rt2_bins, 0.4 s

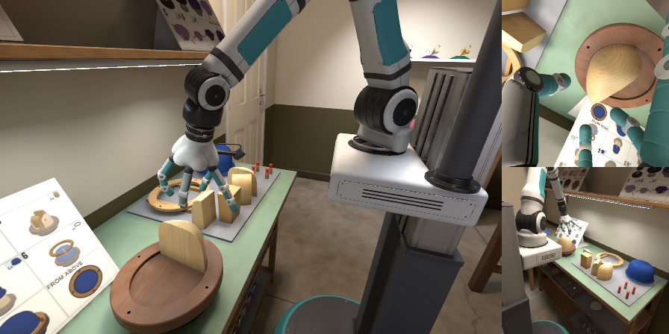R 481 288 1047, 26 -2 -97, 32 94 6, 69, tips 0 -42 147, 113 -37 129, 25 34 147, -25 34 147, -111 -36 131. Base. Camera 167 740 1349, 30 -86 -40, -94 -34 2

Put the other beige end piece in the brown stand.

0 131 74 122 139 137 44 145 128 128 128 128 128 128 128 128 128 128 128 128 128 128 128 128 128 128
